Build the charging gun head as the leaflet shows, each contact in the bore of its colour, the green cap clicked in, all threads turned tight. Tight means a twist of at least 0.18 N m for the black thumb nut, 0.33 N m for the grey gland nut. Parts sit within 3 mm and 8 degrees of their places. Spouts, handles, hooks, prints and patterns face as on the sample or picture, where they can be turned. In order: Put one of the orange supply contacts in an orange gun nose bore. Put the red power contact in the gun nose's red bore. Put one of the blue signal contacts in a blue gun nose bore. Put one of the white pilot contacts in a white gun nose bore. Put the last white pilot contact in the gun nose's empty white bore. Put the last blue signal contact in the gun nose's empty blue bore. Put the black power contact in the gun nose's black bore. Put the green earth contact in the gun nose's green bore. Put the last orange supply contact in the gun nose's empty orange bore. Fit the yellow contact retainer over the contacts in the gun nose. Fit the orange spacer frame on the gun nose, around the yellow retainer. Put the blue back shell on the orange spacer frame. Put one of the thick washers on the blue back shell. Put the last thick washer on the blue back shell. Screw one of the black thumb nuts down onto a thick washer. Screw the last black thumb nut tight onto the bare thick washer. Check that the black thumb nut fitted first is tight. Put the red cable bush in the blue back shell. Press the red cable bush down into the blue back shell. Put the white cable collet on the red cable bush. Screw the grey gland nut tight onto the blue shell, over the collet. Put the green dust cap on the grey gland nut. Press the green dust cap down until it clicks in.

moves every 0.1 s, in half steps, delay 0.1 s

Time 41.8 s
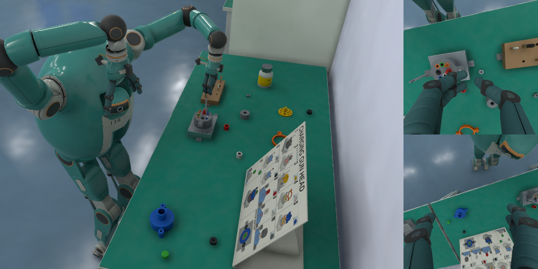C540 R444672488500600500548500588126t500425646i512574647m488574647e374626465 L519734601491599496547508588012t500515646i512486647m488486646e491676669

L496546599500522498500
L495546595500522498500
L497544585500522500500
L497542573500518500500
L499534553500512498500
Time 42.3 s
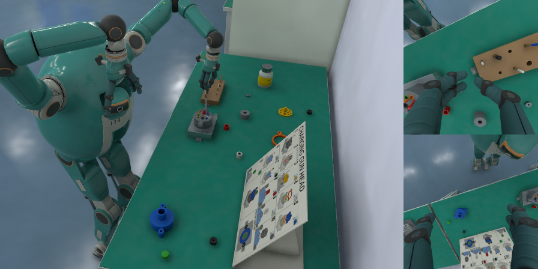C540 R444672487500600500548500588126t500425646i512574647m488574647e374626465 L518746625491600498563508577012t500515646i512486647m488486646e476664678

L500522533500508498500
L499512514500504500500
L499504504
hold
L500500500
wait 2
L500512498
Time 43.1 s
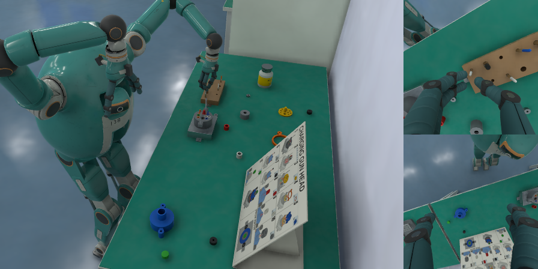C540 R444672487500600500548500588126t500425646i512574647m488574647e374626465 L518749629491600498566507575012t500515646i512486647m488486646e475663679

L503524496
L503528496
L500522500
L500512500
hold
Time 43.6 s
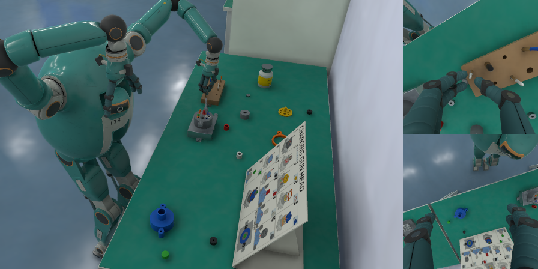C540 R444673487500600500548500588126t500425646i512574647m488574647e374626465 L518754629491600498566507575012t500515646i512486647m488486646e477665678

L500500500
Lt500495500i500505500m500504500
Li500506500m500505500
Lt500495500i500506499
Lt500494500i500507499m500505500
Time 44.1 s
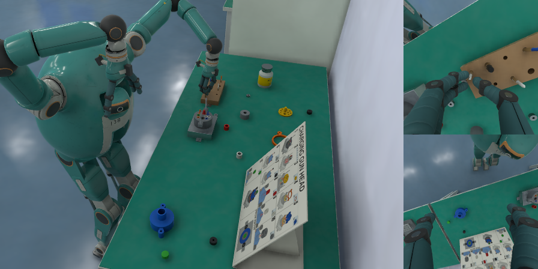C540 R444672487500600500548500588126t500425646i512574647m488574647e374626465 L518754629491600498566507575003t500511646i512491647m488489647e477665678

Lt500495500m500505500
Lt500498500i500502500m500505500
Lt500498499i500502499m500501500
Lt500495497i500505497m500502498
hold
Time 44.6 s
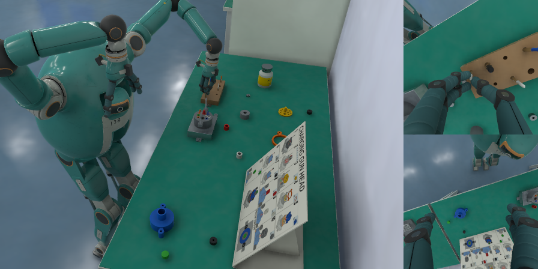C540 R444672487500600500548500588126t500425646i512574647m488574647e374626465 L518754629491600498566507575000t500508646i512492647m488494646e477665678

L500498500t500494498i500506498m500502499
L500486500
L500468500
L500444498500506500500
L501424496500510500500
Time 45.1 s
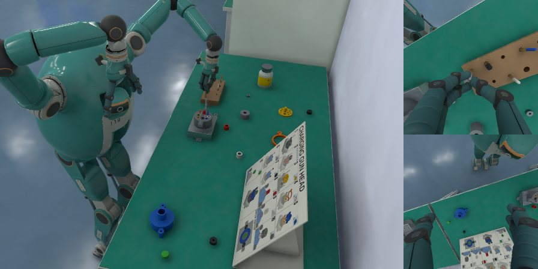C540 R444672487500600500548500588126t500425646i512574647m488574647e374626465 L519748629491600498567507574000t500506646i512492647m488495646e475663678

L500412480500514500500
L499412461500516500500
L497424436500518500500
L499440416500518500500
L499456404500518500500e581556460
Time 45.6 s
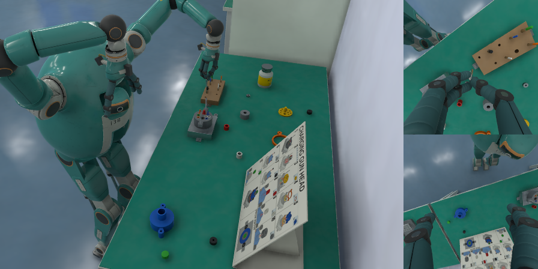C540 R444672487500600500548500588126t500425646i512574647m488574647e374626465 L518726615492600500578507563000t500506646i512492647m488495646e480666676

L498466400502518500500
L497472396500520500500
L497478396500520500500
L497482396500518500500
L496490398500518500500e560512407
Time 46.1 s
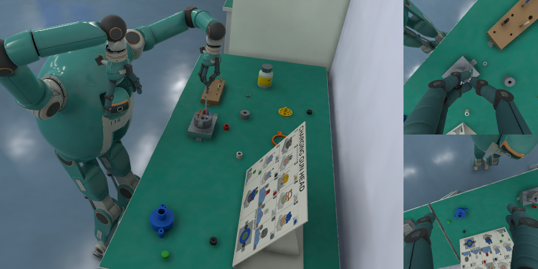C540 R444672487500600500548500588126t500425646i512574647m488574647e374626465 L517719588492600502587506548000t500506646i512492647m488495646e502679656

L497514408500518500500e545504419
L497540426500518500500e532516437
L497564459498516500500t500496498i500507497
L499570486498512500500
L498562500
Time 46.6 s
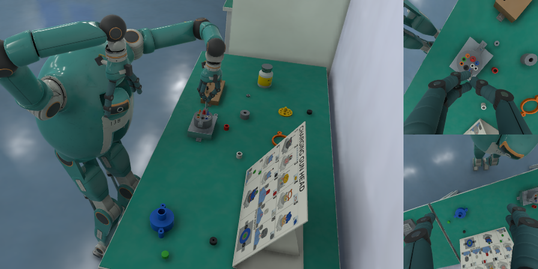C540 R444672487500600500548500588126t500425646i512574647m488574647e374626465 L517730572492600503594507535000t500506646i512492647m488495646e510684642

L500540502498502500500
L500518500
L500506500
hold
hold
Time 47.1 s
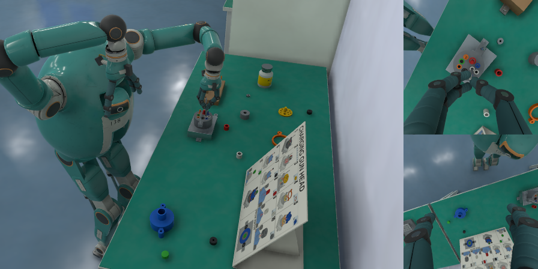C540 R444672487500600500548500588126t500425646i512574647m488574647e374626465 L517736572492600503594507534000t500507646i512492647m488495646e509687643

hold
L500500500502500500500
L500500498504500501500
L501500496504500501500
L500502498
L500504500
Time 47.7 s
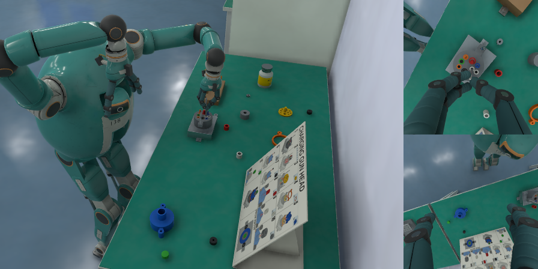C540 R444673487500600500548500588126t500425646i512574647m488574647e374626465 L517736572492600505594506534000t500507646i512492647m488495646e510687642

L500506502
L500506500
L500506500
L500506500
L500508500
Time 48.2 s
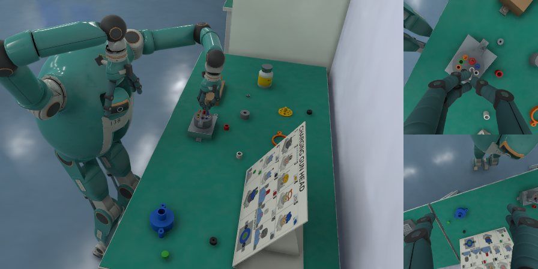C540 R444672487500600500548500588126t500425646i512574647m488574647e374626465 L517738572492600505594506534000t500507646i512492647m488495646e510688642

L500508500
L500510500
L500508500
hold
hold
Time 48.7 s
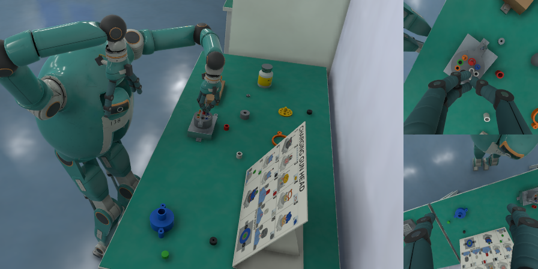C540 R444672487500600500548500588126t500425646i512574647m488574647e374626465 L517740572492600505594506534000t500507646i512492647m488495646e510689642

hold
L500508500
L500518500
L500524500
L500524500
L500522500
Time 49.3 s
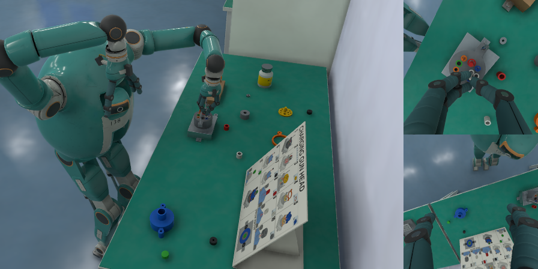C540 R444672487500600500548500588126t500425646i512574647m488574647e374626465 L517744572492600505594506534000t500507646i512492647m488495646e510691642

L500518500t500497499i500506498
L500510500t500499500i500502499
L500504500t500501500i500499500m500499500
Lt500502500i500498500m500497500
Lt500503500i500497500m500496500
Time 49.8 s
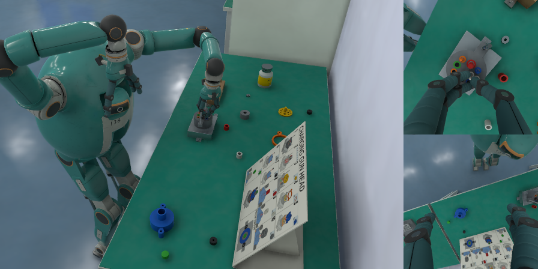C540 R444672487500600500548500588126t500425646i512574647m488574647e374626465 L517747572492600505594506534000t500508646i512491647m488495646e510692642

Lt500504499i500496499m500495500
Lm500497500
Lt500503500i500498500m500497501
Lt500502500
Lm500498501
Li500501500
hold
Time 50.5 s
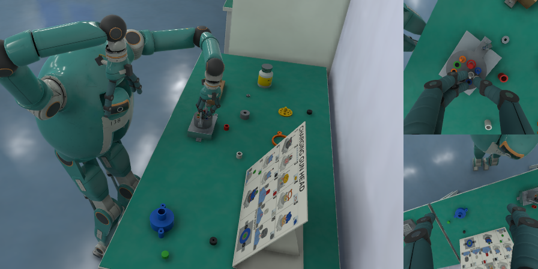C540 R444672487500600500548500588126t500425646i512574647m488574647e374626465 L517747572492600505594506534007t500513645i512488647m488489646e510692642

Lm500499500
L500498500
L500484500
L500466500
L502440500500496500500
L503420507500490500500t500502500i500498500m500497500
L510430536500484500500
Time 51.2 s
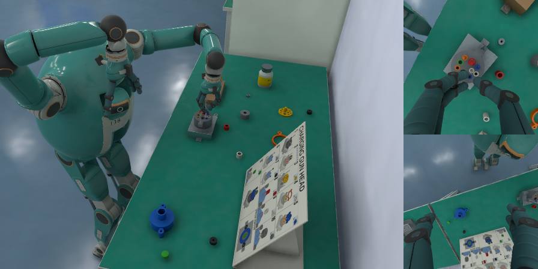C540 R444672487500600500548500588126t500425646i512574647m488574647e374626465 L517734572492600504593506537008t500513645i512488647m488488646e510687642

L516458568500482502500t500502500
L522490591500482502500m500499500e457468580
L525510598500482500500
L524520600500482500500
L525522598500482500500
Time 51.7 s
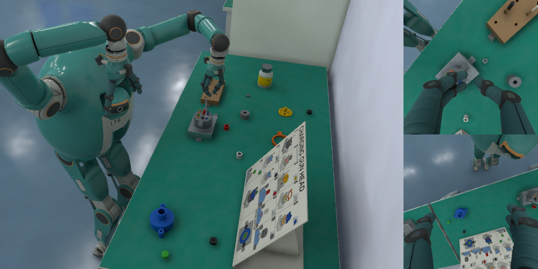C540 R444672488500600500548500588126t500425646i512574647m488574647e374626465 L523731595491600502585507552012t500515645i512486647m488486646e498679662

L524524600500482500500
L524528600500482500500
L525530598498482500500
L525532596498482500500
L523534596500482498500
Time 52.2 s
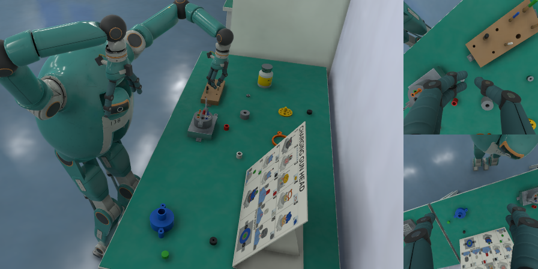C540 R444672487500600500548500588126t500425646i512574647m488574647e374626465 L530740624490600499574508567012t500515645i512486647m488486646e484670675

L524536594500482498500
L521534585500484500500
L517530572500486500500
L513522551500490498500
L508516534500494498500
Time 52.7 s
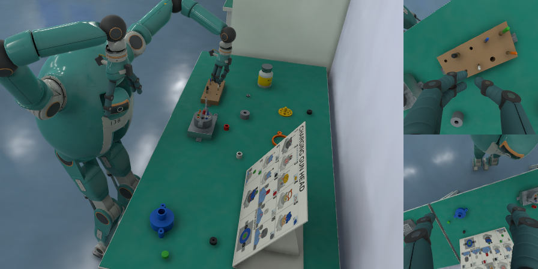C540 R444672487500600500548500588126t500425646i512574647m488574647e374626465 L534747643491600498566508575012t500515645i512486647m488486646e478666678

L505508515
L501502504
L500500500
hold
hold
L498514500
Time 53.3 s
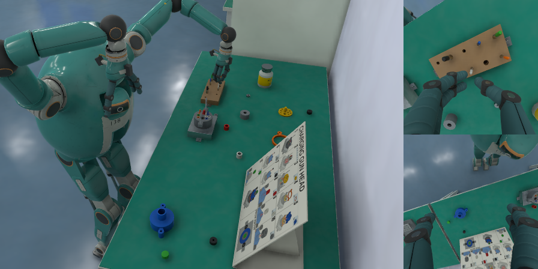C540 R444672487500600500548500588126t500425646i512574647m488574647e374626465 L535748645491600498565507576012t500515645i512486647m488486646e477666678

L498528500
L500530500
L500524500500498500500
L500514500
hold
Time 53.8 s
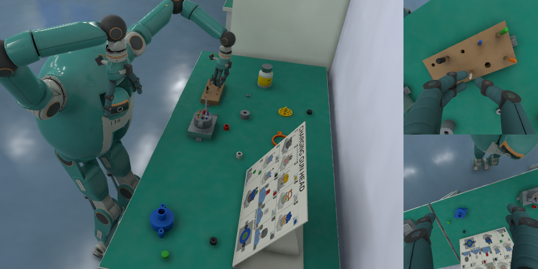C540 R444672487500600500548500588126t500425646i512574647m488574647e374626465 L535754645491600498564507576012t500515645i512486647m488486646e479668678

hold
Lt500496500i500505500m500504500
Lt500495500i500506500m500505500
hold
Lt500495500i500506500m500505500
Lt500495500i500505500m500505500
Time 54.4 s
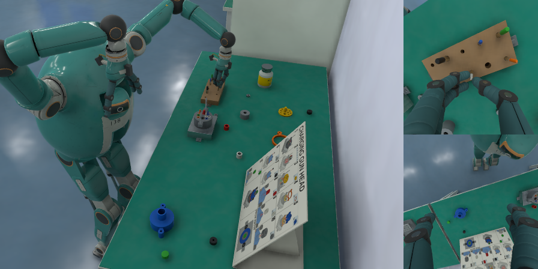C540 R444672487500600500548500588126t500425646i512574647m488574647e374626465 L535754645491600498564507576002t500510645i512492647m488490647e479668678

Lt500495500m500505500
Lt500499499i500503498m500501499
Lt500496498i500506497m500502499
L500502500
Lt500495498i500506498m500502499
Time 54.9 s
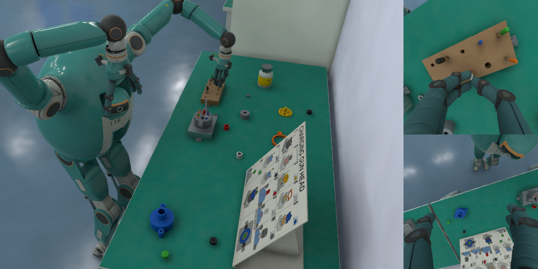C540 R444672487500600500548500588126t500425646i512574647m488574647e374626465 L535754645491600498564507576000t500508645i512493647m488495646e479668678

hold
hold
L500486500
L500466500
L500440498500496500500
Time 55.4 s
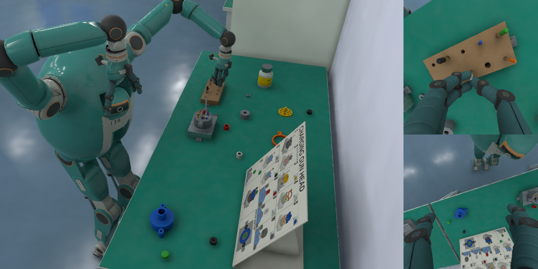C540 R444672487500600500548500588126t500425646i512574647m488574647e374626465 L535751645491600498564507576000t500508645i512493647m488496645e478667678

L498422491500492500500
L494420464500488500500
L487432437502486502500
L485446416502484502500
L483456405500482500500
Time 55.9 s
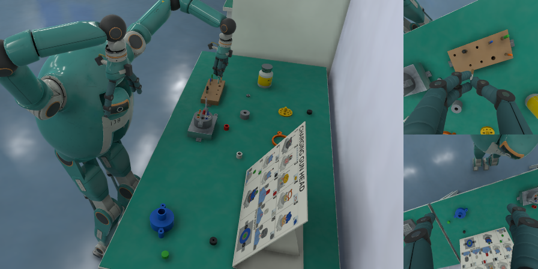C540 R444672487500600500548500588126t500425646i512574647m488574647e374626465 L532732633491600498555507583000t500508645i512493647m488496645e478665677

L481462401500484500500
L480464397500484500500e550528471
L480468397500484500500
L480470397500482500500
L480474399500482502500
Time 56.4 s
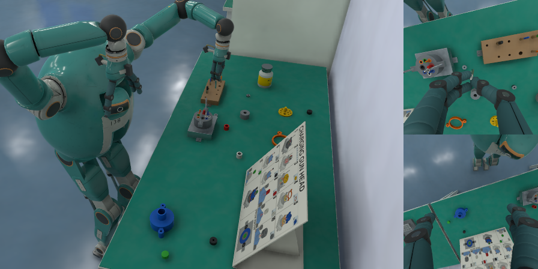C540 R444672487500600500548500588126t500425646i512574647m488574647e374626465 L527723605493600497541506591000t500508645i512493647m488496645e491673669

L480476397498484500500
L481480395498484500500
L480486397500482500500
L484510410500482500500
L485536426500484500500
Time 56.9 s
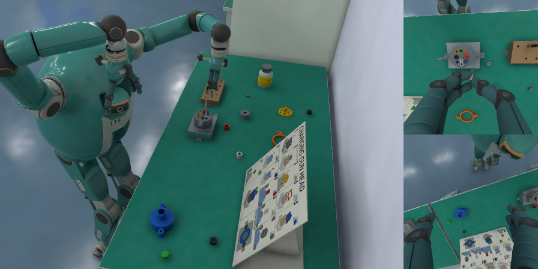C540 R444672487500600500548500588126t500425646i512574647m488574647e374626465 L522720578494600495526506596000t500508645i512493647m488496645e506680650

L491560458500486500500
L496572487500488500500e502524500
L500560500498492502500
L500540502
L500520500
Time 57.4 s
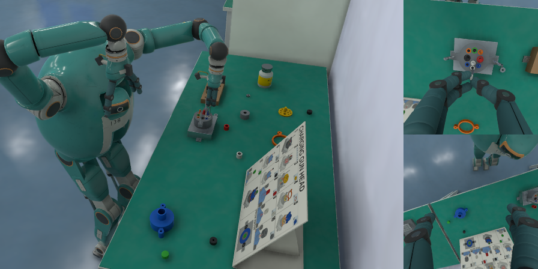C540 R444672488500600500548500588126t500425646i512574647m488574647e374626465 L521735573493600494517507598000t500508645i512493647m488496645e508686648

hold
hold
hold
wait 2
L502502502495500503500
L502504502493500505500
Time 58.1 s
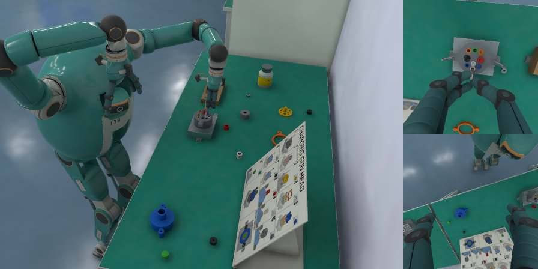C540 R444673487500600500548500588126t500425646i512574647m488574647e374626465 L521736572493599493518509598000t500508645i512493647m488496645e507686648

L500504502
L500504500
L500504500
L500504500
L500504500
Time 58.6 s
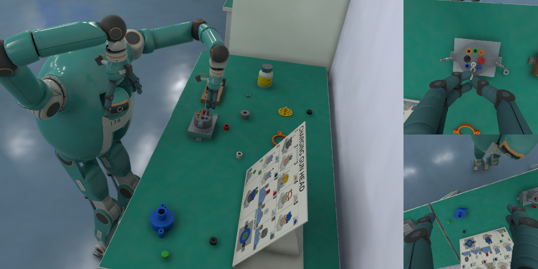C540 R444673487500600500548500588126t500425646i512574647m488574647e374626465 L521737573491599491518510598000t500508645i512493647m488496645e507687649

L500506500
L500508500
L500510500
L500510500
L500508500
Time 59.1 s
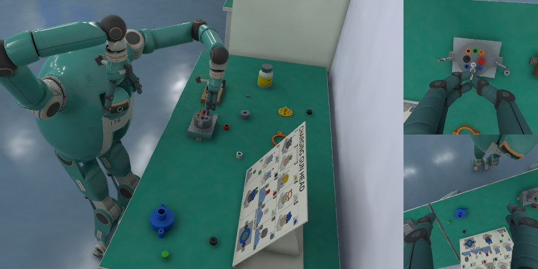C540 R444672487500600500548500588126t500425646i512574647m488574647e374626465 L521739573491599491518510598000t500508645i512493647m488496645e507688649

hold
hold
hold
L500510500
L500518500
L500524500
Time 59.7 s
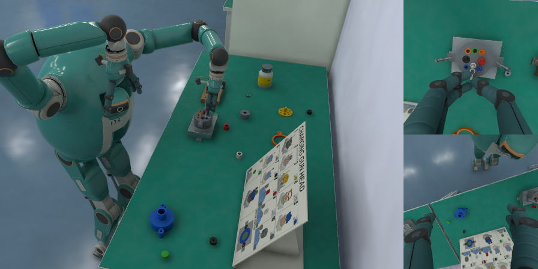C540 R444672487500600500548500588126t500425646i512574647m488574647e374626465 L521741573491599491518510598000t500508645i512493647m488496645e507689650

L500526500
L500524500
L500518500t500497499i500505498
L500510500t500499500i500502499
Lt500501500i500499500m500499500
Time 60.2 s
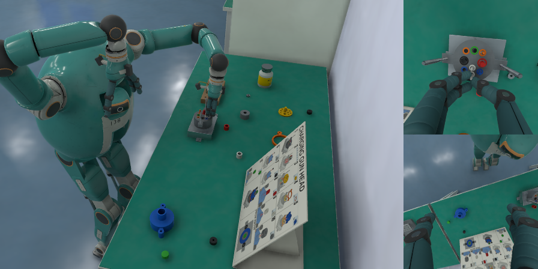C540 R444672487500600500548500588126t500425646i512574647m488574647e374626465 L521747573491599491518510598000t500508645i512493647m488496645e507691650

Lt500502500i500498500m500497500
Lt500503500i500497500m500496500
L500500500t500504499i500496499
Lt500503500i500497500
Li500497500m500497501
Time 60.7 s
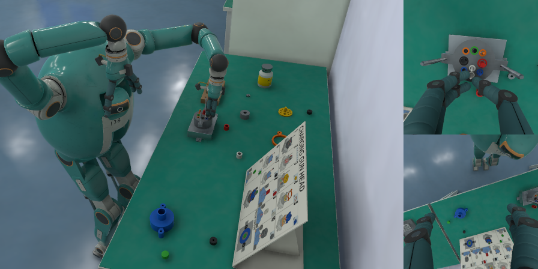C540 R444672487500600500548500588126t500425646i512574647m488574647e374626465 L521747573491599491518510598004t500512645i512489647m488492645e507691650

Lm500497501
Lm500497501
Li500500499
hold
Lm500499501
L500498500
L500482500
L500462500
L501432504500508500500
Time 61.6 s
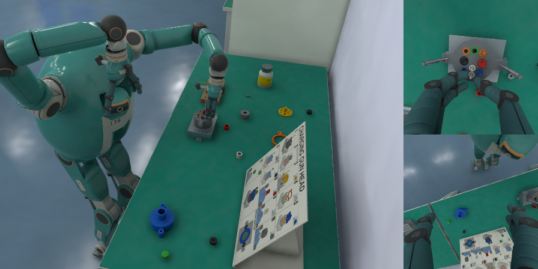C540 R444673487500600500548500588126t500425646i512574647m488574647e374626465 L521744573491599491518510598007t500513646i512488646m488488647e507690650

L501414514502518500500t500502500i500498500m500497500
L503434549502522500500
L505470586500524500500t500502500m500498500e460462564
L505498607500524500500e442460583
L504512611500524498500
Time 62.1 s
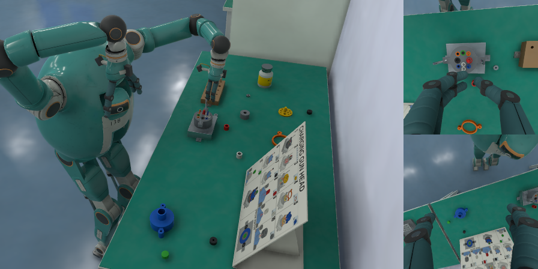C540 R444673487500600500548500588126t500425646i512574647m488574647e374626465 L522730586490599493534510593011t500515646i512486646m488486647e499680661

L504520611500526498500
L504522611502526500500
L507522609502524500500
L506524611500524498500
L505526609500526498500
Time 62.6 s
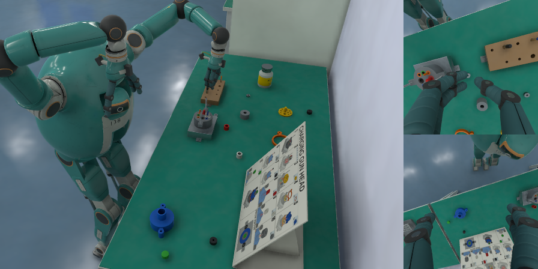C540 R444673487500600500548500588126t500425646i512574647m488574647e374626465 L523735616490599496555509583012t500515646i512486646m488486647e480667676

L505528609500526498500
L505532607500526498500
L507536605500526498500
L505536596500524498500
L503532584502520498500
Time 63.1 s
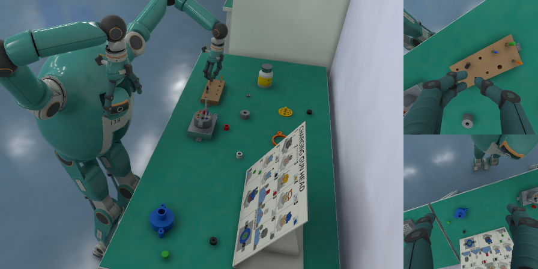C540 R444673487500600500548500588126t500425646i512574647m488574647e374626465 L524743645490600499573508568012t500515646i512486646m488486647e469657679

L503524562502514498500
L503518539500510500500
L501510518
hold
hold
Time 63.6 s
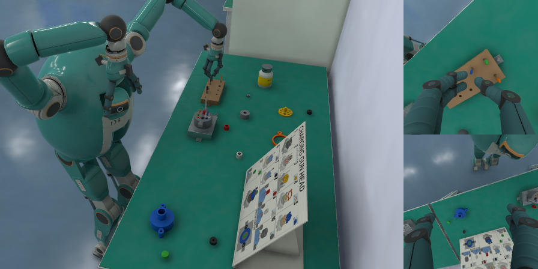C540 R444672487500600500548500588126t500425646i512574647m488574647e374626465 L525748657491600500579508560012t500515646i512486646m488486647e468656679

hold
hold
L500514500
L498526500
L498528500
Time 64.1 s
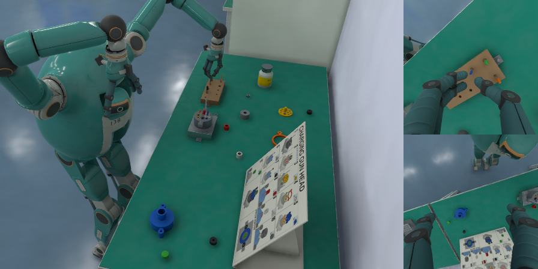C540 R444672487500600500548500588126t500425646i512574647m488574647e374626465 L525750657491600500579508561012t500515646i512486646m488486647e469658679

L500522500
L500514500
hold
hold
Lt500495500i500504500m500505500
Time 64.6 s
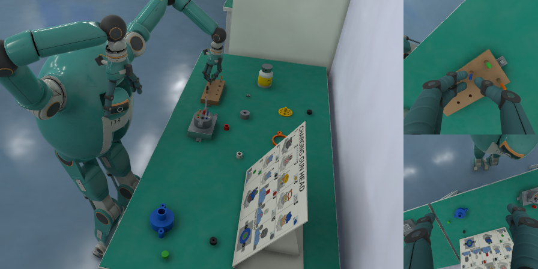C540 R444672487500600500548500588126t500425646i512574647m488574647e374626465 L525754657491600500579508560012t500515646i512486646m488486647e470659679

Lm500506500
Lt500495500i500504500
Lt500495500i500505500m500506500
Lt500495500i500505500m500505500
hold
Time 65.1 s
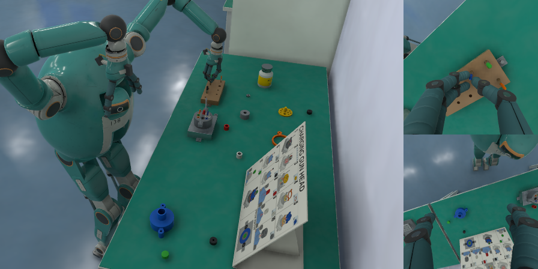C540 R444672487500600500548500588126t500425646i512574647m488574647e374626465 L525754657491600500579508560000t500508646i512491647m488493647e470659679

Lt500498499i500501499m500502499
Lt500496497i500504498m500503498
hold
L500498500t500495498i500505498m500503499
L500484500
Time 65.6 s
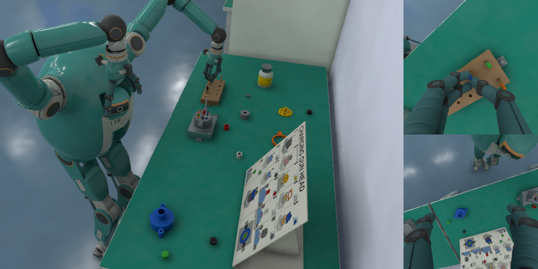C540 R444672487500600500548500588126t500425646i512574647m488574647e374626465 L525754657491600500579508561000t500507645i512492647m488496646e470659679

L500466498500502498500i500505498
L501440496500506498500
L500422488500512500500
L497422459500516500500e485492503
L493434426500520500500
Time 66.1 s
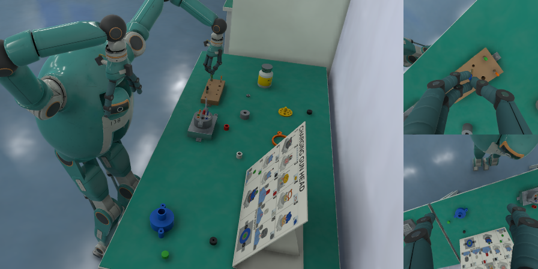C540 R444672487500600500548500588126t500425646i512574647m488574647e374626465 L524738653492600501584507554000t500507645i512492647m488497646e465654680

L491450407500522502500
L490462399502522502500
L491468395500520500500
L491470393500520500500
L489472392500520500500
